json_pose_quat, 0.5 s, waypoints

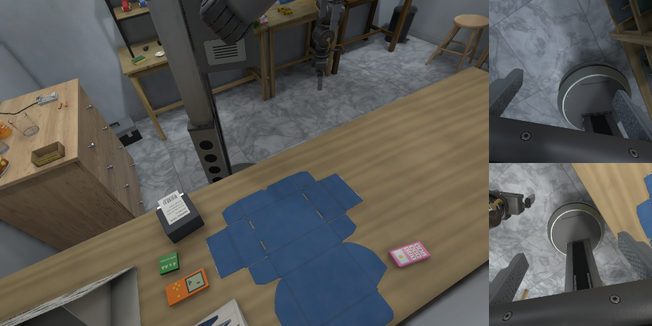R 387 -34 449, 0 0 -100, 0 -100 0, 110. L 458 142 111, 8 -3 -100, -34 -94 0, 110. Base. Camera 94 -879 762, -4 65 -76, 99 -6 -11
{"right": {"position": [0.387, -0.034, 0.449], "rotation": [0.000, 1.000, 0.000, -0.001], "gripper": 0.110}, "left": {"position": [0.458, 0.142, 0.111], "rotation": [0.009, 0.984, -0.172, 0.040], "gripper": 0.110}, "base": [0.000, 0.000, 0.000]}

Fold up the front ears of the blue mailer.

{"right": {"position": [0.385, -0.036, 0.449], "rotation": [0.000, 1.000, 0.001, 0.000]}, "left": {"position": [0.456, 0.141, 0.112], "rotation": [0.008, 0.984, -0.172, 0.041]}, "base": [0.000, 0.000, -0.235]}
